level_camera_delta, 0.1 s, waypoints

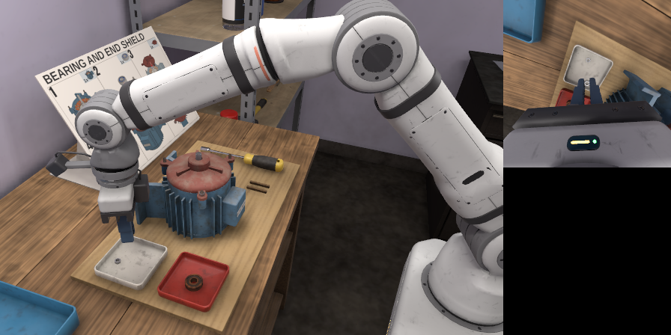R -192 506 507, 1 100 0, -16 0 99, 9. Camera 602, 3 57 82, 100 -5 0

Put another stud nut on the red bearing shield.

R502478508500469499491
